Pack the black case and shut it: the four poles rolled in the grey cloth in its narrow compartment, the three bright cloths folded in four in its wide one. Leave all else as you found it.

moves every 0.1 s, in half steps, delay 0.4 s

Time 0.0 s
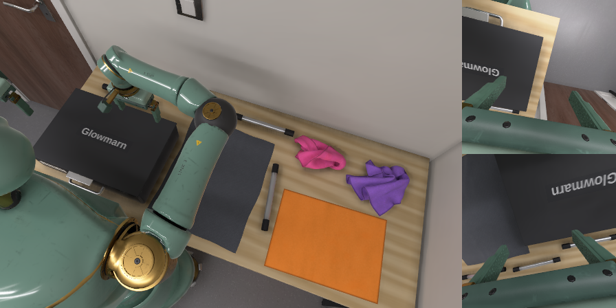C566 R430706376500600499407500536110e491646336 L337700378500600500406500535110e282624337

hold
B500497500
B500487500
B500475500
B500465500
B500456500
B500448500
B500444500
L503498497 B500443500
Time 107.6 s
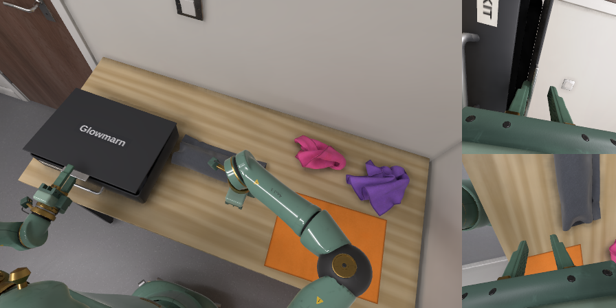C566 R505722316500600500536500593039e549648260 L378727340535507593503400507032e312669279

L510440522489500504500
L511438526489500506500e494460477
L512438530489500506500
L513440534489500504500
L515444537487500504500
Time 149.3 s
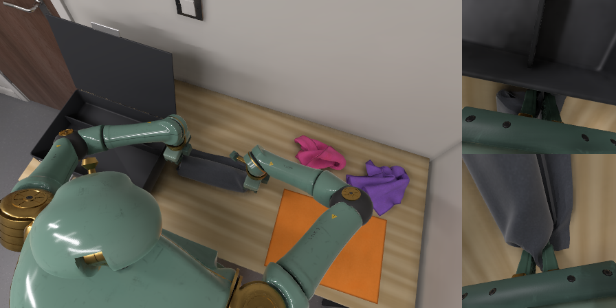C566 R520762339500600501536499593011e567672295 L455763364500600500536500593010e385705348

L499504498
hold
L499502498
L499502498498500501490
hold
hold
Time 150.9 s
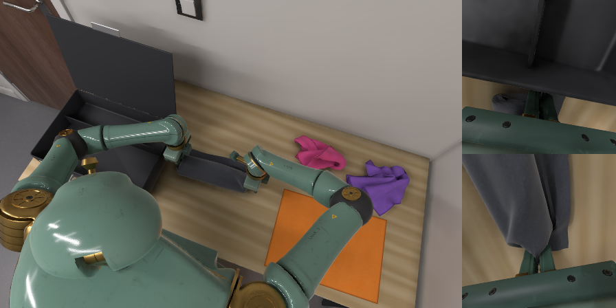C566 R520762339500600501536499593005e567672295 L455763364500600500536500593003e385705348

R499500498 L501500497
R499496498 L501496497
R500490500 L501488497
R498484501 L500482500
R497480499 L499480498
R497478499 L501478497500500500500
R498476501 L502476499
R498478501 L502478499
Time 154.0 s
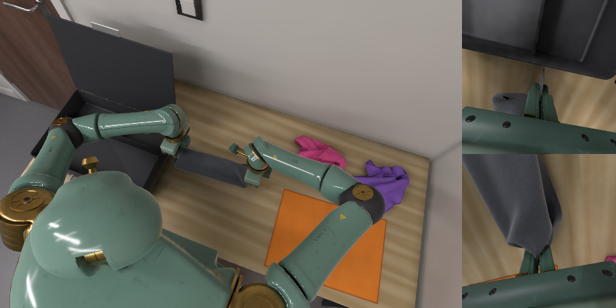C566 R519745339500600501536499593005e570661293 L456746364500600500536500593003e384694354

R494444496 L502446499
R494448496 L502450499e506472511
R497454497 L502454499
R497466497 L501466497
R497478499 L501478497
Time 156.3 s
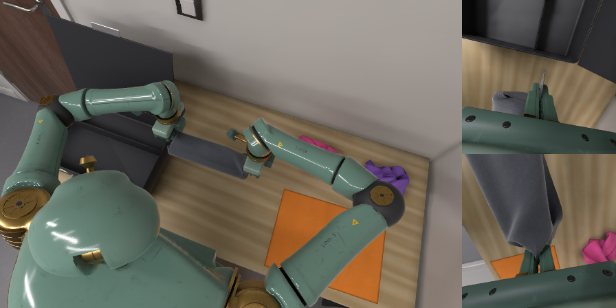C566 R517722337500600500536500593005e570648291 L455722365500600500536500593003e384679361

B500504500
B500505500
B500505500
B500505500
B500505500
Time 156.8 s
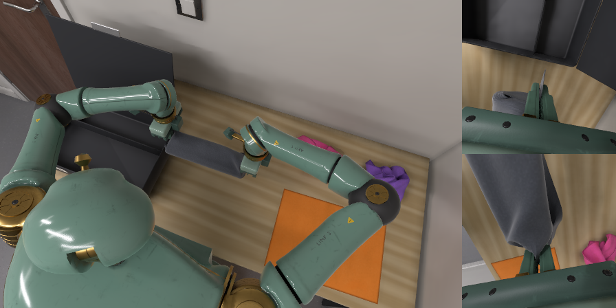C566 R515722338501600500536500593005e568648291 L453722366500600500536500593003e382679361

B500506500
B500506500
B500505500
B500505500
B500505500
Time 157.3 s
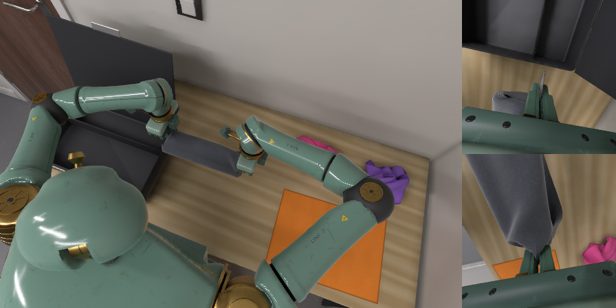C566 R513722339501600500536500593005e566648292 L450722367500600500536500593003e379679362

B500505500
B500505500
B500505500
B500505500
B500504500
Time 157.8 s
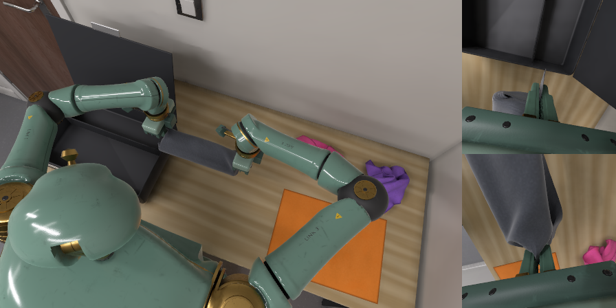C566 R510722340501600500536500593005e563648293 L447722368500600500536500593003e376679363

B500504500
B500504500
B500503500
B500503500
B500503500
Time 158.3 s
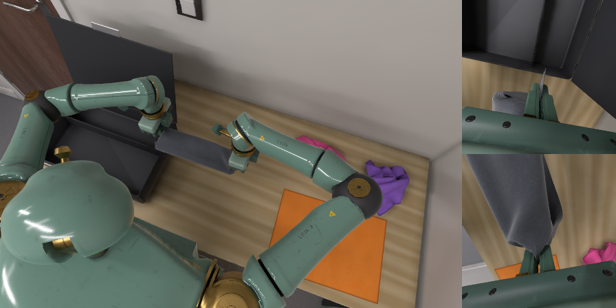C566 R507722341501600500536500593005e560648294 L445722369500600500536500593003e374679364

hold
B500502500
hold
hold
hold
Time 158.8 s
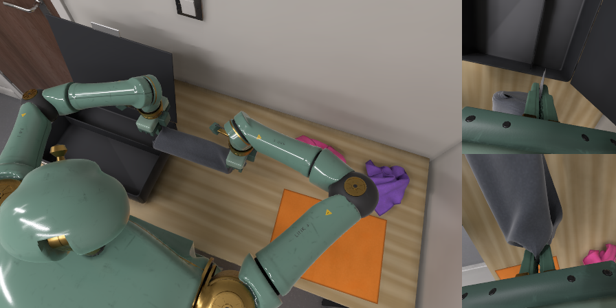C566 R506722342501600500536500593005e559648295 L443722370500600500536500593003e372679365

hold
B500501500
hold
B500501500
B500502500
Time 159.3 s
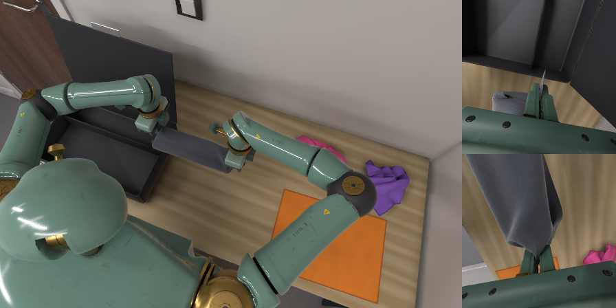C566 R505722342501600500536500593005e558648295 L443722370500600500536500593003e372679365

B500502500
B500502500
B500503500
B500504500
B500504500
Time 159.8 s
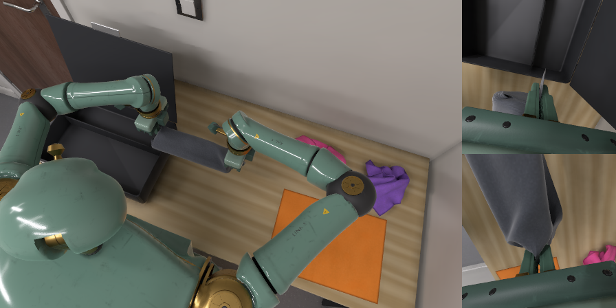C566 R505722342501600500536500593005e558648295 L442722370500600500536500593003e371679365

B500504500
B500504500
B500504500
B500505500
B500505500
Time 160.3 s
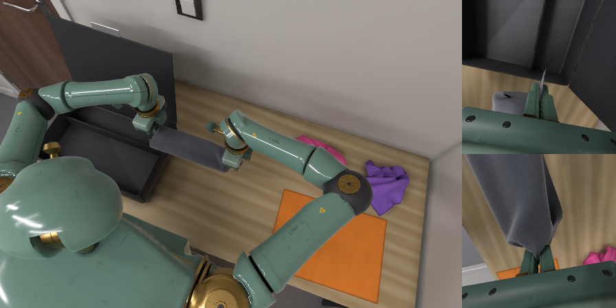C566 R503722343501600500536500593005e556648296 L440722371500600500536500593003e370679366

B500505500
B500505500
B500505500
B500505500
B500506500
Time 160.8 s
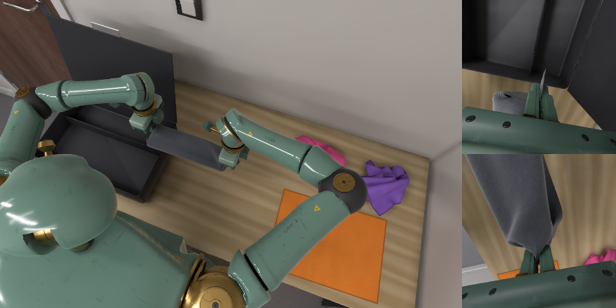C566 R501722343501600500536500593005e554648297 L438722371500600500536500593003e367679367

B500506500
B500505500
B500505500
B500505500
B500505500
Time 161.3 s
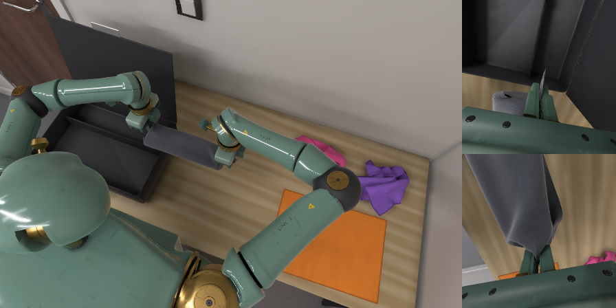C566 R498722344501600500536500593005e551648298 L435722372500600500536500593003e364679368

B500504500
B500504500
B500504500
B500504500
B500503500
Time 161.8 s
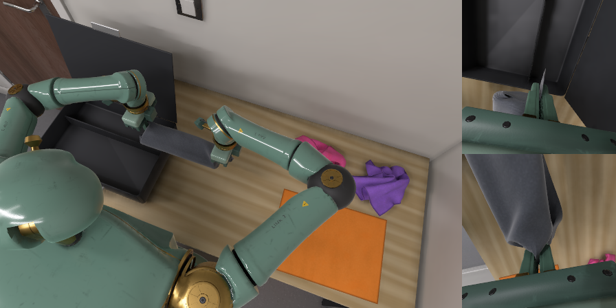C566 R495722346501600500536500593005e548648299 L433722373500600500536500593003e362679369

B500503500
B500503500
B500502500
B500502500
hold
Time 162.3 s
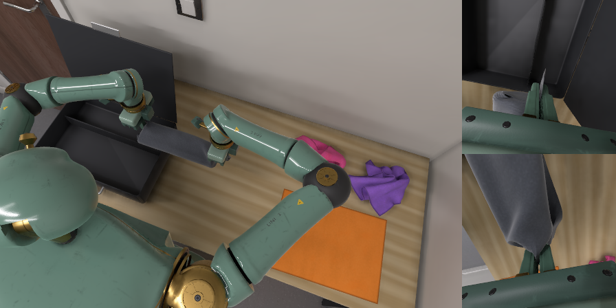C566 R493722346501600500536500593005e546648300 L431722374500600500536500593003e360679370

hold
hold
B500501500
hold
hold
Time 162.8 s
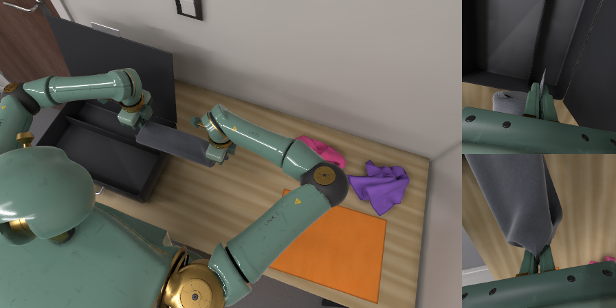C566 R492722347501600500536500593005e545648300 L430722375500600500536500593003e359679370

B500502500
B500503500
B500503500
B500503500
B500503500
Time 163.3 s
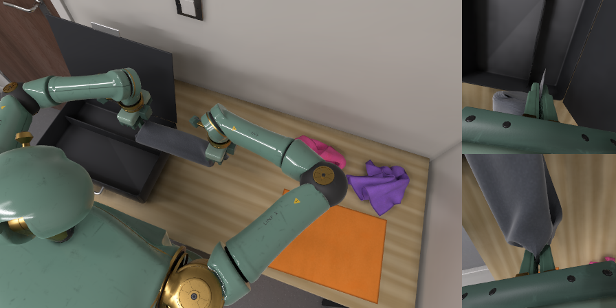C566 R492722347501600500536500593005e545648300 L429722375500600500536500593003e358679370

B500504500
B500505500
B500505500
B500505500
B500505500
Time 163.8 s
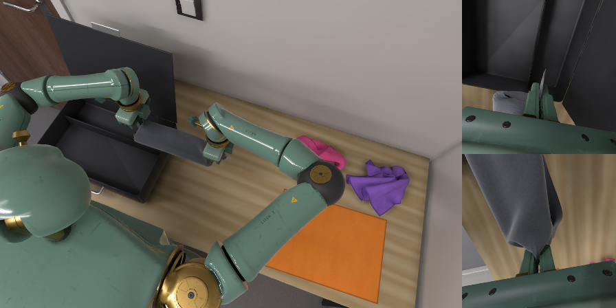C566 R491722347501600500536500593005e543648301 L428722375500600500536500593003e357679371

B500505500
B500505500
B500505500
B500505500
B500505500
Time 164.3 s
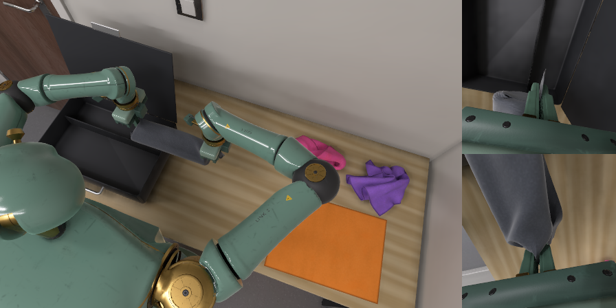C566 R488722348501600500536500593005e541648302 L425722376500600500536500593003e355679372

B500505500
B500504500
B500504500
B500504500
B500503500
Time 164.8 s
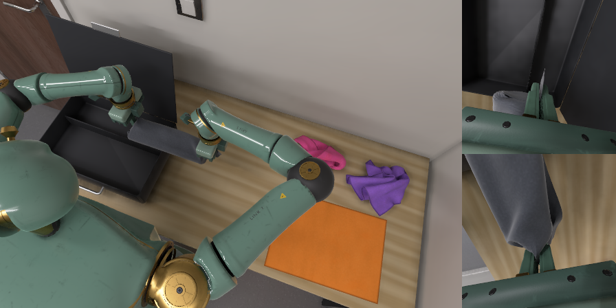C566 R485722349501600500536500593005e538648303 L423722377500600500536500593003e351679373

B500502501
B500502500
hold
hold
hold
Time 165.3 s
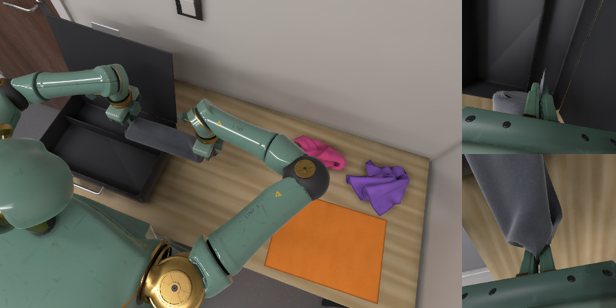C566 R483722350501600500536500593005e536648303 L421722378500600500536500593003e350679373

hold
R499498498 L499498498
hold
hold
hold
hold
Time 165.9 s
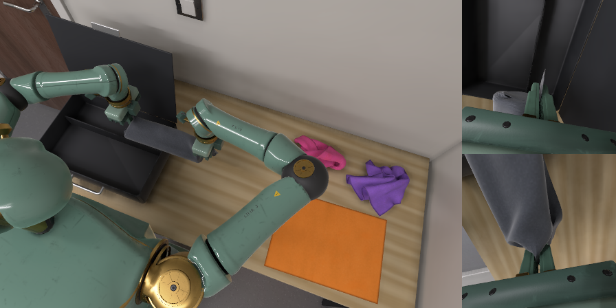C566 R483722350501600500536500593005e536648304 L420722378500600500536500593003e349679374

R492498503 L494498502
R485498507502500499500 L487498506502500499500
R473498513504500499500 L474498511504500499500
R461498517506500498500 L463498516504500499500
R454498522506500498500 L454500522506500498500
R451498525506500498500 L451500523506500498500
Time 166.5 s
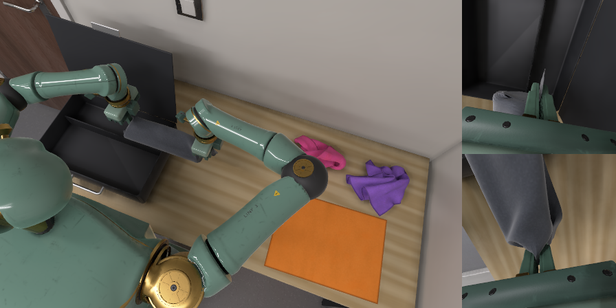C566 R482722351501600500536499593005e536648304 L419722379500600500536500593003e349679374

R449498523506500498500 L449498523506500498500
R447498524508500499500 L449498523506500498500
R447498524508500499500 L449498525506500498500
R449498525506500498500 L449498525506500498500
R449498525506500498500 L451500525508498497500e456508475
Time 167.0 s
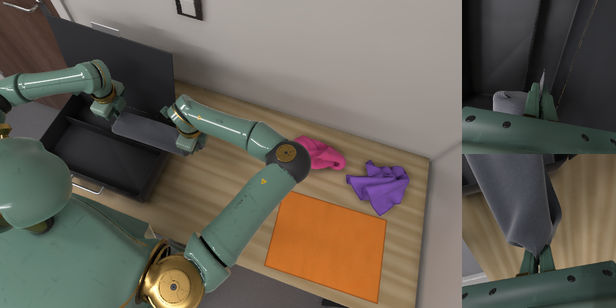C566 R471722356503600505536494593005e528648312 L408722384502600505536495593003e338680371

R451498525508500499500 L451500525508500497500
R453502524510500499500 L453502524508500497500
R456504525511500496500 L456504525509500495500
R458506527511500496500 L459506529511500494500
R461508528513498496500 L461508528513500496500
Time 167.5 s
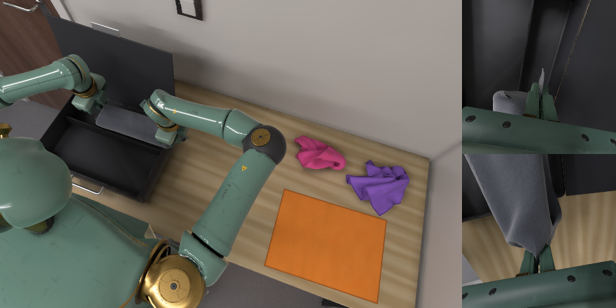C566 R455722364505599511536488593005e514649323 L393723392504599512536487592003e323681363

R463510529513500496500 L463508527513500496500
R463508527513500496500 L465508527513500496500
R463508527513500496500 L463508527513500496500
R463508527513500496500 L463508527513500494500
R465508527513500496500 L466508524513498494500
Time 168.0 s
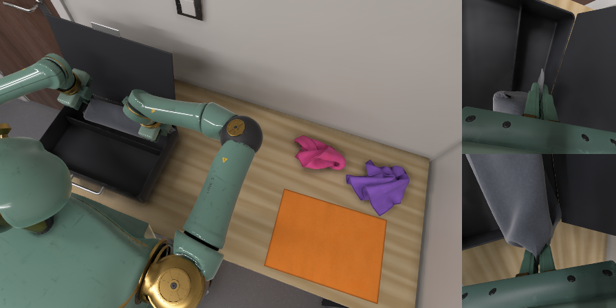C566 R445724371508597521535478591005e505650328 L382725399508597521535478591003e315681357

R470506523511500496500 L472508522511498496500
R480504515509500497500 L482504515508500497500
R488502508 L490502508
R494500502503498501500 L494500502502500499500
hold
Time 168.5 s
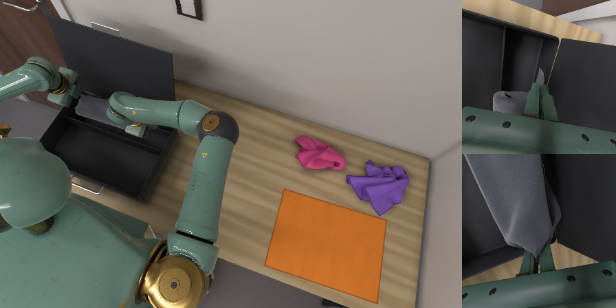C566 R434728379513594532534465587005e490653332 L372728407512594533534465587003e305680349

hold
hold
hold
hold
R499500498 L502500499
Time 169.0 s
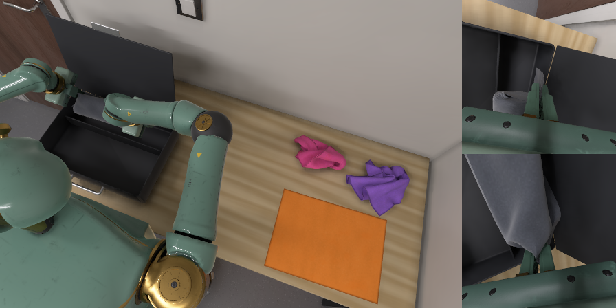C566 R433728380513593535533463587005e489653333 L370729408513593535534463586003e304679348

R499504498 L502504499
R500508500 L501510497
R500514500 L501514497
R499518498 L502518499
R497522499 L502522499499500498500
R497524499 L502524499
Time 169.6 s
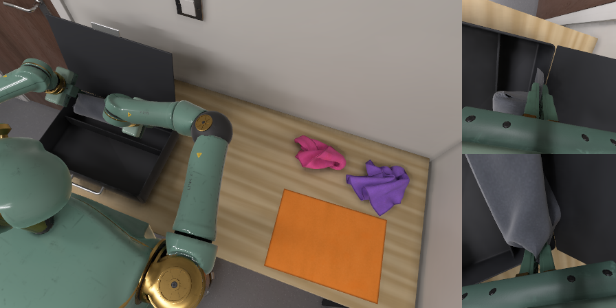C566 R433729380513593535533463587005e488654333 L370729408513593535534463587003e304679348

R500522500502500499500 L503524501
R501522502 L504520505
R501522504 L504520507
R503522508 L506520511
R503522508 L506518513
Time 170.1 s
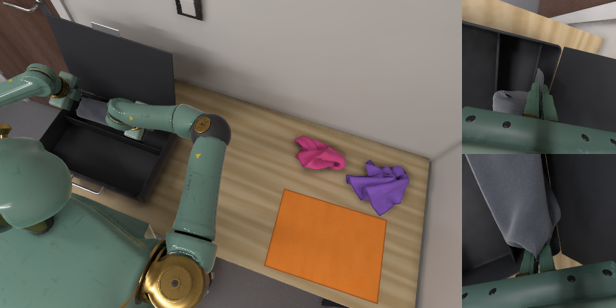C566 R433735380513593535533463587005e488657333 L370735409514593534533463587003e305682347

R502522506 L504520507
R501520502 L503520503
R500518500 L502518499
R500516500 L501516497
R497510499 L501510497
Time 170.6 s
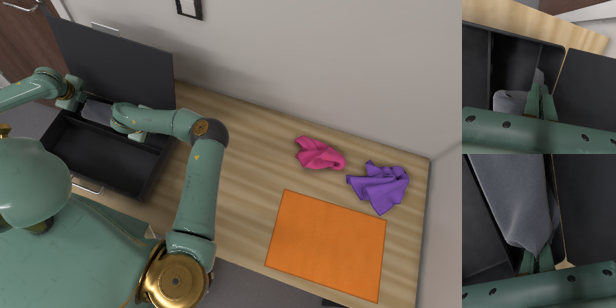C566 R433741382514593535533462587005e487662333 L372742411514593534533463587003e307685348

R497504499 L502504499
hold
L501500497
R499498498
hold
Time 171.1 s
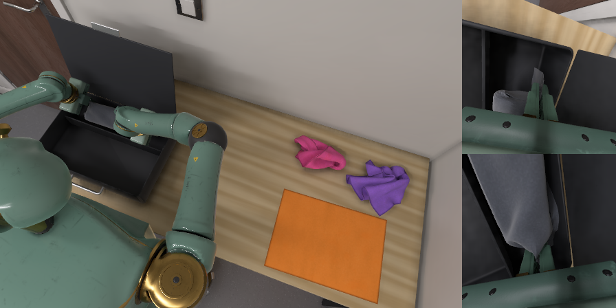C566 R434747383514593535533462586005e486666333 L372747412514593535533463587003e308688348

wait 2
R498498501
R498500501 L500498500
R499502498 L500502500
R499506498 L501506497
R500508500 L501508497
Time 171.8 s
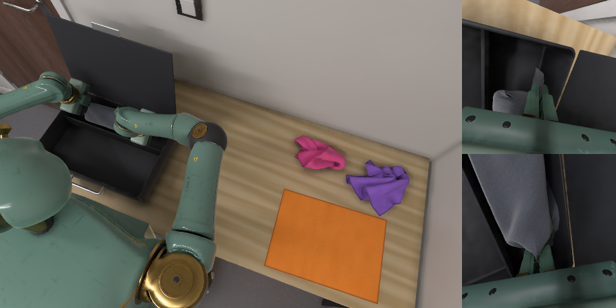C566 R434747382514593535533462586005e486666333 L372747412514593535533463587003e308688348

R500508500 L499508498
R499510498 L499508498
R499510498 L501508497
R499508498 L502508499
R497508499 L500508500
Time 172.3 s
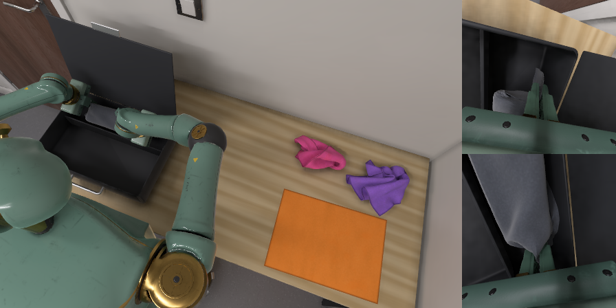C566 R434749383513593535533462586005e485667333 L372749412514593535533463587003e309689348

R498510501 L499508498
R500510500 L501508497502498499500
R499508498 L501510497
R499508498 L501510497
R499508498500502500500 L499508498
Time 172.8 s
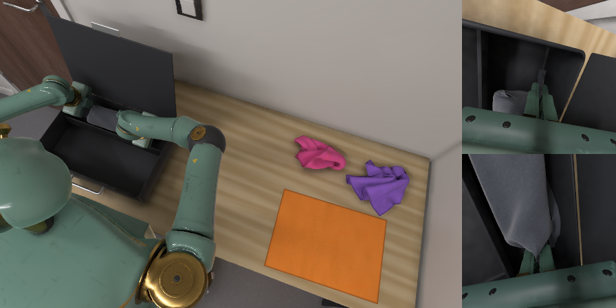C566 R434752382514593535533462586005e485669333 L372752412514593534533463587003e309690348

R500508500 L499508498
R500510500500500500500 L502510499
R499510498 L502508499
R499510498 L499508498
R499508498 L499508498
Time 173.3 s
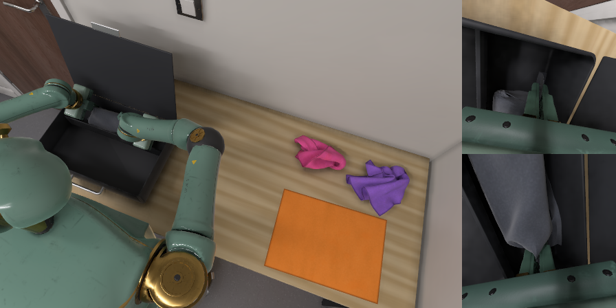C566 R434755382514593535534462586005e484672333 L372755412513593535533462587003e309691347

R500506500 L499508498
R500504500 L499506498
R497502499 L501504497
hold
R499500498
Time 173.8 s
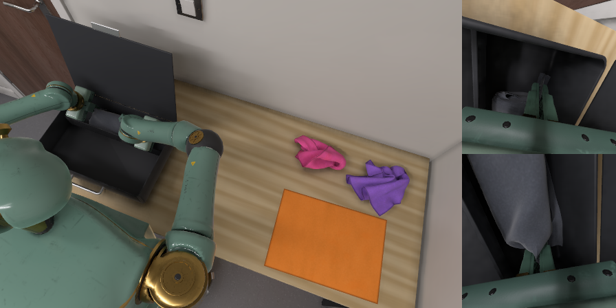C566 R434758382514593535534462586005e483674332 L372758412514593535533462587003e310692347

hold
hold
hold
hold
R500500500500500500514 L499500498500500500514
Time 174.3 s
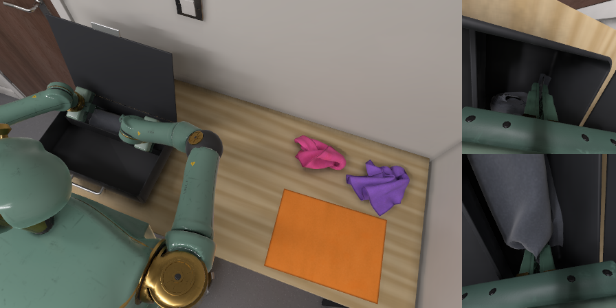C566 R434759382514593535534462586005e483674332 L372759412514593535533462587003e310693347

R497498499500500500515 L499498498500500500517
R497498497 L499498496
R499496496 L499496496
R501496496 L499496496
R501494496 L499494496
R499488496 L499488496
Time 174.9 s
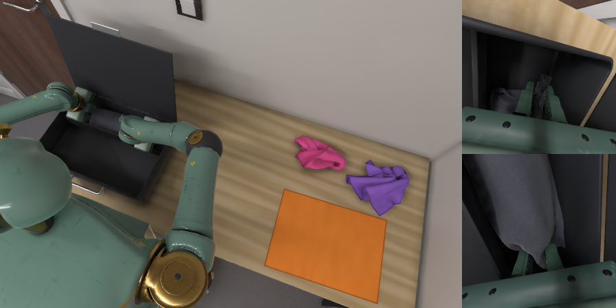C566 R433759382514593535534463586020e483674332 L372759412514593535533462587020e310693347

R498482494500500500503 L498482494500500500503
R497468491 L497468491
R496456487500500500503 L496454487500500500503
R492446484496500501500 L492446484496500501500
R492442482492500503500 L492444482492502503500
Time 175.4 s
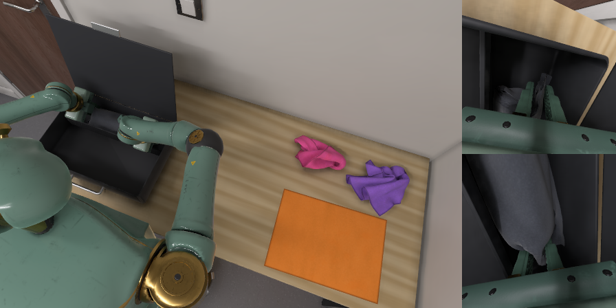C566 R433756381514593535534462586023e484672333 L371756411514593535533462587023e309691347

R494442481491500503500 L492442482491502505500
R494444481489500504505 L494442481489500506505
R493442479489500504500 L494442481487500504500
R491442480489500506500 L492442482487500504500
R492446482489500506500 L492446482489502506500
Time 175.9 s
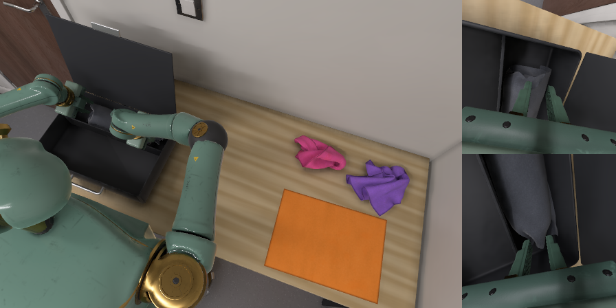C566 R431742377512594531534467588026e487662333 L369742406512594532534466588026e305684346

R495452485491500503503 L494452483491502505503
R496466489492500503500 L496464487492500503500
R497478492494500502500 L497478492494500502500
R499490496 L499490496
hold
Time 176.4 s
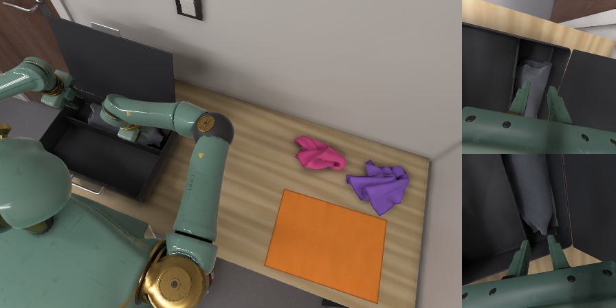C566 R430728372508597522535476591034e489654332 L368728402509597523535476590034e304678348

hold
hold
L500498500 B500493500
B500481500
B500469500
B500459500
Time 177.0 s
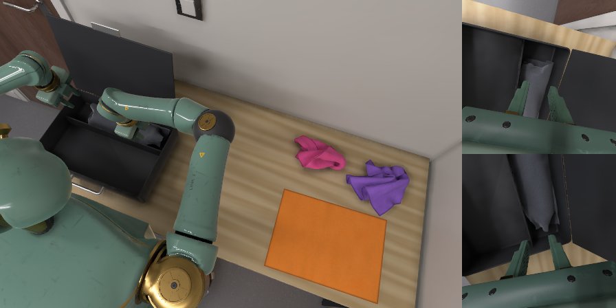C566 R429724371507598519535480591034e490651332 L367724400507598519536479591034e304676349

B500450500
B500444500
B500441500
B500441500
B500445500
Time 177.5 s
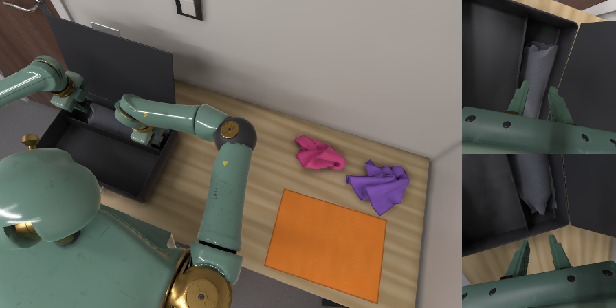C566 R446724364507598519535480591034e507651325 L384724394508598519536479591034e322676342

B500451499
B500460499
B500472500
B500485500
hold
